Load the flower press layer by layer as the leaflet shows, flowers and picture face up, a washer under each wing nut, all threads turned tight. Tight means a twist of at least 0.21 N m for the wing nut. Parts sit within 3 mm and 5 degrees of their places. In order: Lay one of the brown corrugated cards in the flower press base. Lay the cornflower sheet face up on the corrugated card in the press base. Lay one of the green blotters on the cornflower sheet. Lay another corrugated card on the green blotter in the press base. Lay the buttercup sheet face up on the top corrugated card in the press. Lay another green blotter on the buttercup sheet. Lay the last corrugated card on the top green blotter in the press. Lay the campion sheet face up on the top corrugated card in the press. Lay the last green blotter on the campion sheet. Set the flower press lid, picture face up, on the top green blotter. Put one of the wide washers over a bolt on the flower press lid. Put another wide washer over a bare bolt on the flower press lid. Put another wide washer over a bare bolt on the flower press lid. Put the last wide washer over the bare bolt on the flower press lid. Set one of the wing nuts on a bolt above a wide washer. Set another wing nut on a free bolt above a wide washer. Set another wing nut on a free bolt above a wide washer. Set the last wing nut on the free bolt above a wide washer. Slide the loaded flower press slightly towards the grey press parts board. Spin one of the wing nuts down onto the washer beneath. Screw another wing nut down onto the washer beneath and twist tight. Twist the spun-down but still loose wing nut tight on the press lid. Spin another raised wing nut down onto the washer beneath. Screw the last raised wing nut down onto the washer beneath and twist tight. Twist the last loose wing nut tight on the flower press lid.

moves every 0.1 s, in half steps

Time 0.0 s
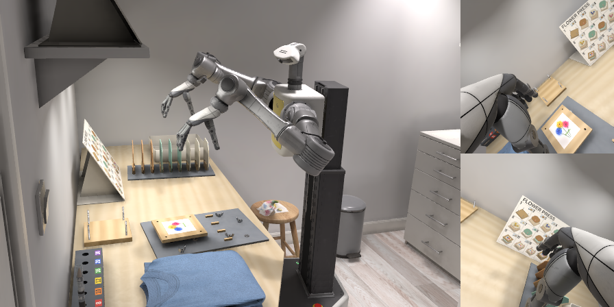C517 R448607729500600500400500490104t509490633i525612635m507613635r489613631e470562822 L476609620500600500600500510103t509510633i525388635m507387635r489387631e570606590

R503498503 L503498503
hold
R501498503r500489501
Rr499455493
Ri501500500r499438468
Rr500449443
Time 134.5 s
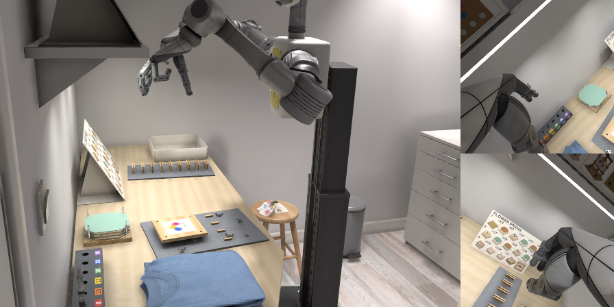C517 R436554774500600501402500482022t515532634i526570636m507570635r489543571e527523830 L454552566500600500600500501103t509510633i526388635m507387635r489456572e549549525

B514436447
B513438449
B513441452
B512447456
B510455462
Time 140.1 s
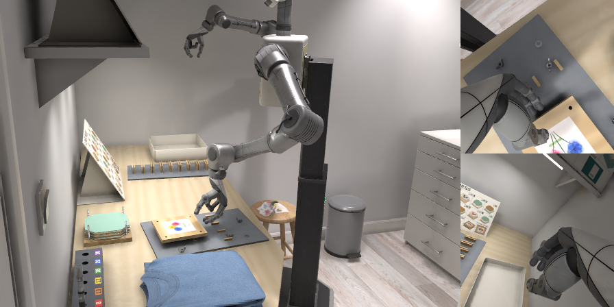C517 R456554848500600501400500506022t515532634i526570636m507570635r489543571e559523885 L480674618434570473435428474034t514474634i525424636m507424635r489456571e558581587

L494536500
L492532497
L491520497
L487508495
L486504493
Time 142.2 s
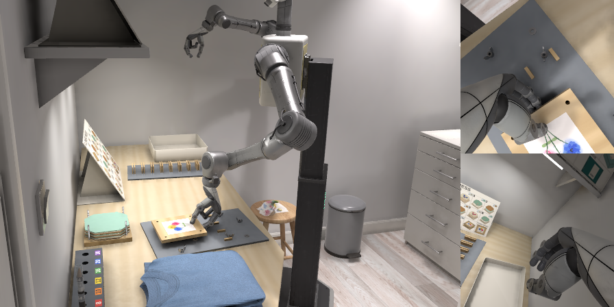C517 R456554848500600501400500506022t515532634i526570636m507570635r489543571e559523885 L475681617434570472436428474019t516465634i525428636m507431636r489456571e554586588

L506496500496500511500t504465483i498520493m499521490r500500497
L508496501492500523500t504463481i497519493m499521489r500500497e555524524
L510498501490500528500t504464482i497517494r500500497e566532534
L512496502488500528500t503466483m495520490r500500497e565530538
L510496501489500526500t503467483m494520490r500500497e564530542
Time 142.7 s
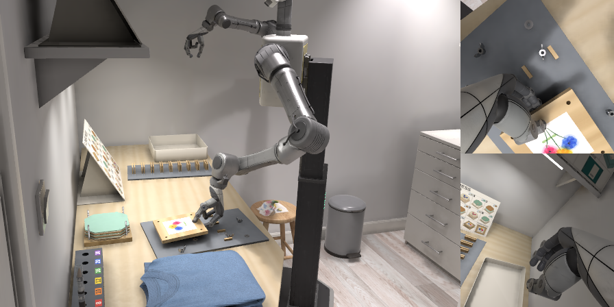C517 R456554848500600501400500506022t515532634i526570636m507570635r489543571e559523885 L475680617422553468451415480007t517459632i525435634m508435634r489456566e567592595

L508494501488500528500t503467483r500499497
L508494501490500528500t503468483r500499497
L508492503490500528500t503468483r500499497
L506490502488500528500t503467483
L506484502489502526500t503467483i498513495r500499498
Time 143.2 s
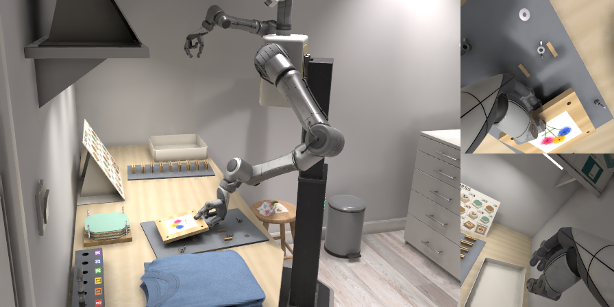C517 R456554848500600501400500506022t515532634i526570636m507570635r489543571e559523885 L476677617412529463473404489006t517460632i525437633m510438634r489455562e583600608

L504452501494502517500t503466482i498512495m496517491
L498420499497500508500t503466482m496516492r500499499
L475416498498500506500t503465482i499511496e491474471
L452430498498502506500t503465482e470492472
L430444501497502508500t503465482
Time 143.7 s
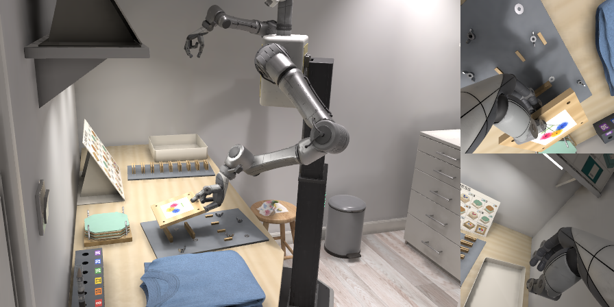C517 R456554848500600501400500506022t515532634i526570636m507570635r489543571e559524885 L471660617409520464481402493006t517460633i525437633m508438633r489454560e583595605

L415456500497502509500t503466481
L409464500497504509500t503466481
L409470500497504508500t503466481
L408476501497504508500t503466482e422524492
L408484501497504509500t503466482e423528500
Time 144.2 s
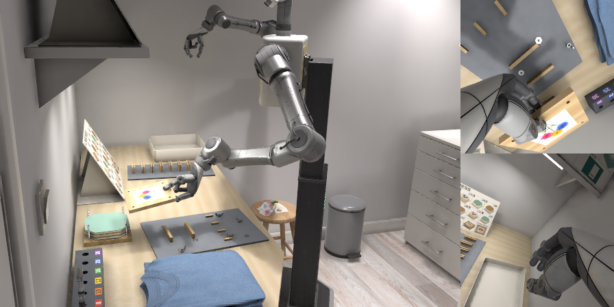C517 R456554848500600501400500506022t515532634i526570636m507570635r489543571e559523885 L446650617407513466488401496006t517460633i525437634m508438633r489454560e563600599

L408494501497504509500t503466482e424530505
L408504501497504508500t503466482e422530511
L406510501497504508500t503466482e422530517
L409518500497504508500t503466482e426530523
L425534501499504508500t502466482
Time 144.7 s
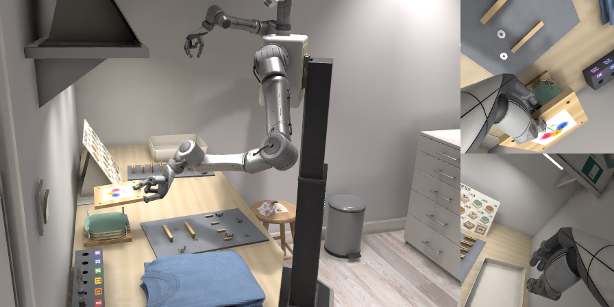C517 R456554848500600501400500506022t515532634i526570636m507570635r489543571e559523885 L422651618405506469494400499006t517460633i525437634m508438633r489454560e542609603

L449542501500504506500t502466482m498515493
L477530500499502504500t502466482
L496512501t502466481
Lt502466481
Lt502466481
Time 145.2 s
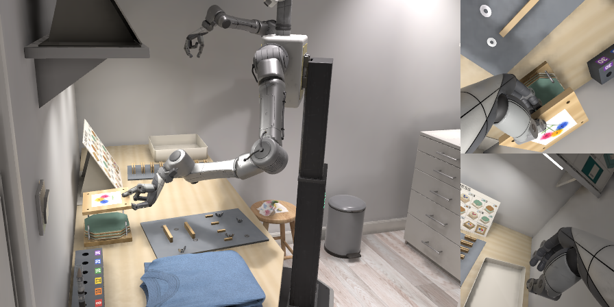C517 R456554848500600501400500506022t515532634i526570636m507570635r489543571e560523885 L412658618405502470498400500006t517460632i525437634m508438633r489454560e536613607

L502498501t502466481
Lt502466481
Lt502466481
Lt502466481
L504496499t502466481
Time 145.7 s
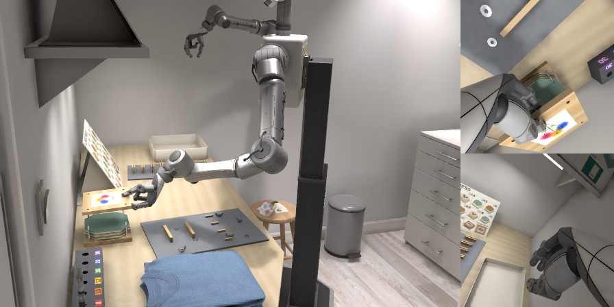C517 R456554848500600501400500506022t515532634i526570636m507570635r489543571e560523885 L412658618404502471498400499006t517459632i525437634m508438633r489454560e536613607

Lt502466481
L503496499t502466481
Lt502466481
Lt501466481
Lt501466481
L502502501t501466481
L500514500499500497500t501466481
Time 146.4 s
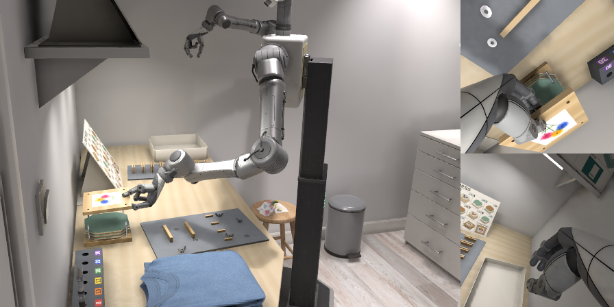C517 R456554848500600501400500506022t515532634i526570636m507570635r489543571e560523885 L412659618404503471497400500006t517459632i525437634m508438633r489454560e536613607

L498522499498500495500t501466481
L498524499498498495500t501466481
L498524499t501466481
L499522497497498497500t501466481
L500516500t501466482i498511496m498515494
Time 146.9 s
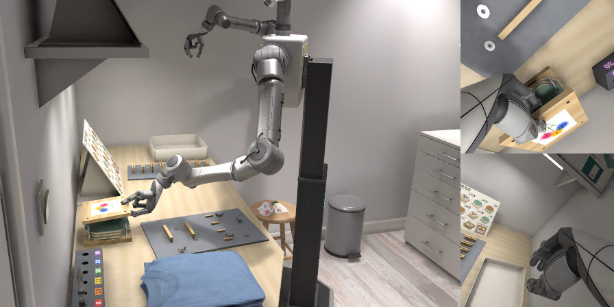C517 R456554848500600501400500506022t515532634i526570636m507570635r489543571e560523885 L411666617405506469493400502006t517459632i525437634m508438633r489454560e534615609

L502508501501500498500t501466482
L503500499501500498500t501466481
Lt501466481m498515493
L502498501t501466481
Lt500466481
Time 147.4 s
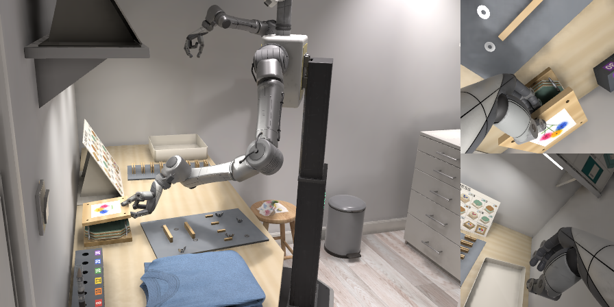C517 R456554848500600501400500506022t515532634i526570636m507570635r489543571e560523885 L411667618405508469491400502006t517459632i525436634m506438634r489454560e533615609

Lt500466482i498512495
Lt500466482
L500498500498498499500t500467482
L500498500496496499500t500467482i499513495
Lt500467482
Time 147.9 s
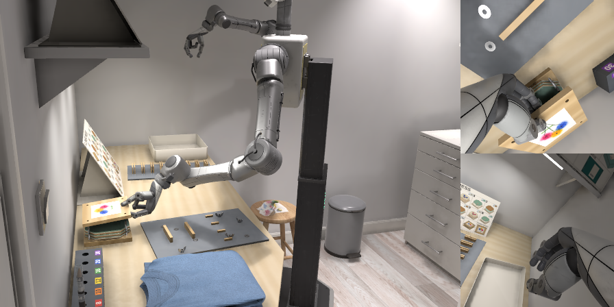C517 R456554848500600501400500506022t515532634i526570636m507570635r489543571e560523885 L411667618406508468490401503006t517459632i525436634m506438634r489454560e532615610

Lt499467482
L503496499500500500500t499467482
Lt499466482
Lt499466482
Lt499467482
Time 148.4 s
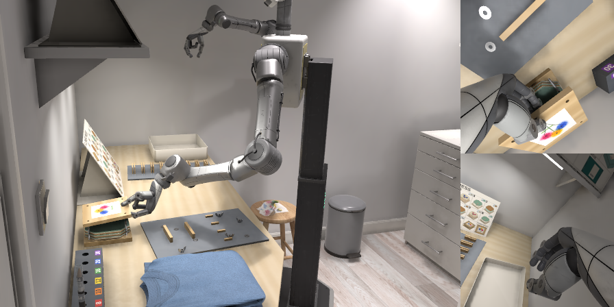C517 R456554848500600501400500506022t515532634i526570636m507570635r489543571e560523885 L411667617406509467490401503006t517459632i526436634m506438634r489454560e532615610

L500498500t499467482
L500498500497502501500t499467482
L502502501t498467482
L502508501t498467482i498512496
L502510501t498467482
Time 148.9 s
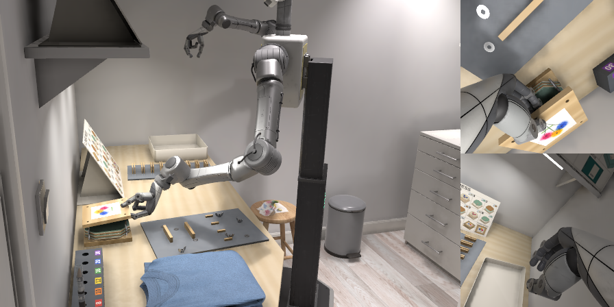C517 R456554848500600501400500506022t515532634i526570636m507570635r489543571e560523885 L410669618406508468490401504006t517459632i526436634m506437634r489454560e531615610

L503508499t498467482
L503506499t498467482i498513495
Lt498467482
L502500501t498467482
Lt497467482i498512495
Lt497467482
Lt497467481
Lt497467481
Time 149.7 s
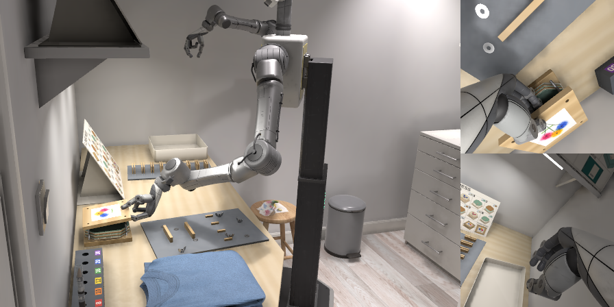C517 R456554848500600501400500506022t515532634i526570636m507570635r489543571e560523885 L411670618406508468490401504006t517459632i526436634m506438634r489454560e531616611

Lt497509500i500501500m500501500
Lt496522500i500500501
Lt496523500i500499500
L501498498m500499500
Lt500501501
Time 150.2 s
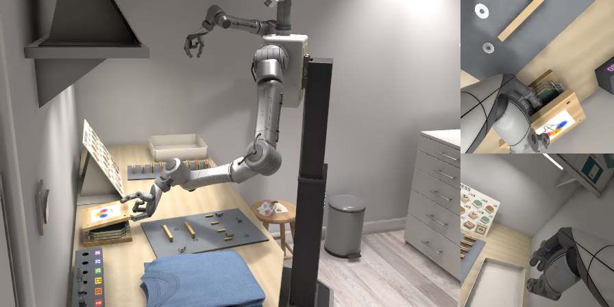C517 R456554848500600501400500506022t515532634i526570636m507570635r489543571e560523885 L411670618406508468490401504029t513483632i526436634m506438634r489454560e531616611

Lt501493501
Lt501492501i500501500
Lt501495500
hold
hold
Lt500499500
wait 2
L501500498
hold
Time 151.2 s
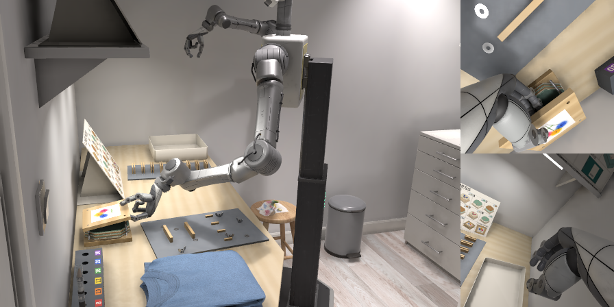C517 R456554848500600501400500506022t515532634i526570636m507570635r489543571e560523885 L410670618406508468490401504020t515473633i526436634m506438634r489454560e531616611

hold
L506500500506502494500
L512500502513502488500e496484482
L514500503514502486500m500501500
L515500501514502486500m500501500
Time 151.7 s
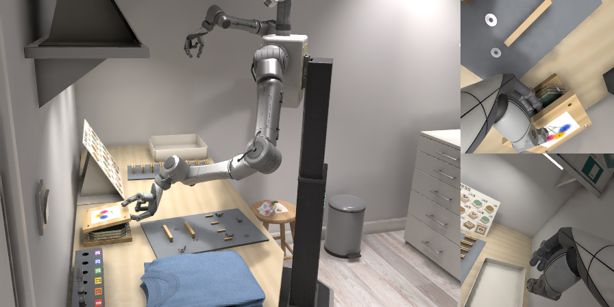C517 R456554848500600501400500506022t515532634i526570636m507570635r489543571e560523885 L413671618406519471481402496021t515473633i526436634m506437634r489454560e531613608

L511500500511500481500
L506502500508500477500
L504504501505500479500
L506504502507500481500
L508504503505500485500
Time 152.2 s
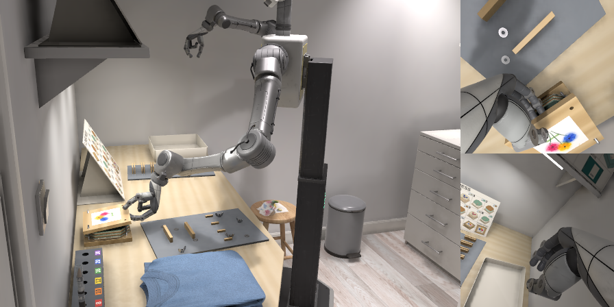C517 R455554848500600501400500506022t515532634i526570636m507570635r489543571e560523885 L414673619411537473464407489021t515473633i526436634m506437635r489454560e525606602

L510508501503500491500
L510510501503500492500
L510508501502500494500
L509508503
L509506503
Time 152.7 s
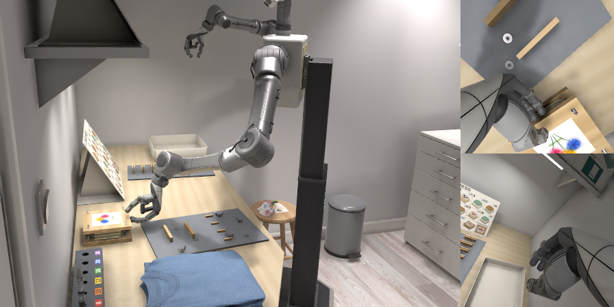C517 R456554848500600501400500506022t515532634i526570636m507570635r489543571e560523885 L417676619413542473459409488020t515473633i526436634m506437634r489454560e524605601

L514504503
L518498504t500502500
L527484507t499504501
L531468509t499504501
L521446505t499503501e513480481
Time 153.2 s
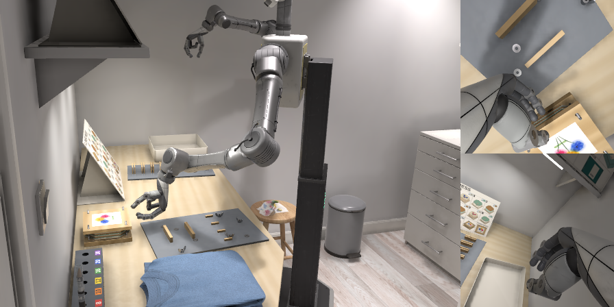C517 R456554848500600501400500506022t515532634i526570636m507570635r489543571e560523885 L422673621413543473459409487023t514477634i526436634m506438634r489454560e528603599

L508428501e502470477
L503422499t500501500e494464475
L498428499e491466478
L498454499
L501480498
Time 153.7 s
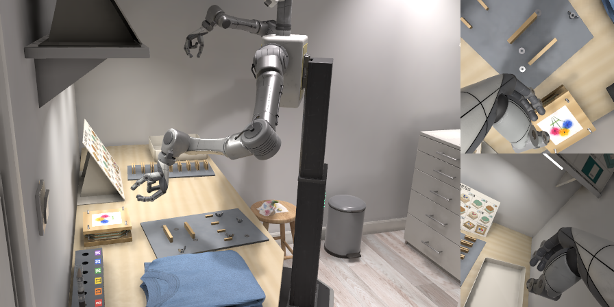C517 R456554848500600501400500506022t515532634i526570636m507570635r489543571e559523885 L423656621414543473459410488025t514479634i526436634m506438634r489454560e528595593

L501494498
hold
hold
Lt500501500i500497501m500501499
Lt499508501i500486504m499507493r500500501
Lt497515502i498473505m499517474r500501503
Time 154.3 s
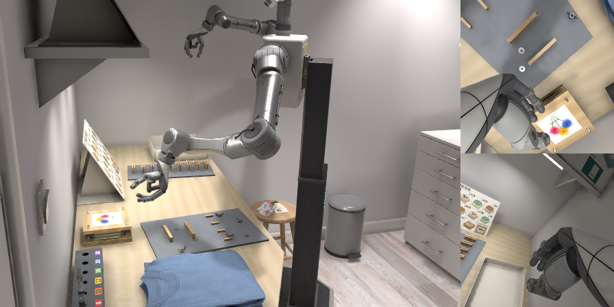C517 R456554848500600501400500506022t515532634i526570636m507570635r489543571e560523885 L423656621413542473459409488032t513483635i526426637m505443628r489454561e528595593

Lt496525500i495462501m500514459r500503507
Li492469497m501505459r500503508
Lt498514497i494481495r500501507
Lt499507498i495492497r500500504
Lm500500497
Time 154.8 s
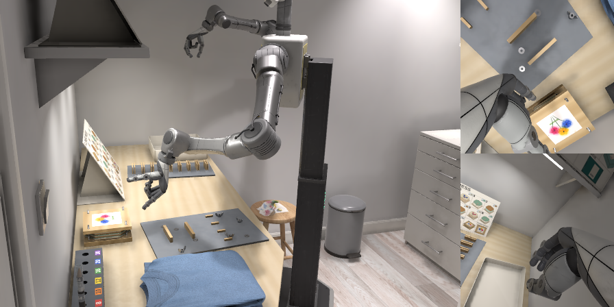C517 R456554848500600501400500506022t515532634i526570636m507570635r489543571e560523885 L423656621413542473459409488071t509509633i517391635m506453581r489457571e528595593

Li499496499
L527502497505496493500t501494500i500502500
L568508492515488482500t501491501i500507501
L598514488521480476500t502489500i500510500e548472479
L605514486522480474500t502490500i500510500e550470479
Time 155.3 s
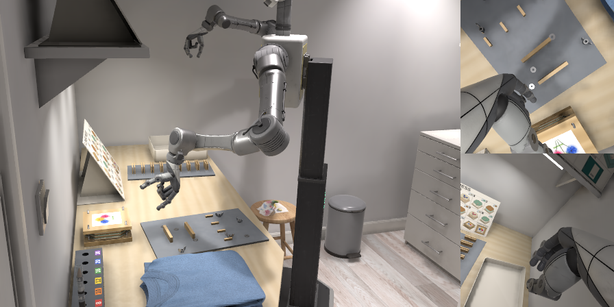C517 R456554848500600501400500506022t515532634i526570636m507570635r489543571e560523885 L438658619423556471450418473056t511499634i516399635m506453580r489457571e534591590

L605516486523480472500t502490498i500510499e547464481
L605518486523480470500t502490494i500510495e545462482
L602518487523480470500t503490492i500510492e545460482
L603518486523480470500t502491491i500509490e546460484
L603516486523478470500t502491494i500509493e547460487
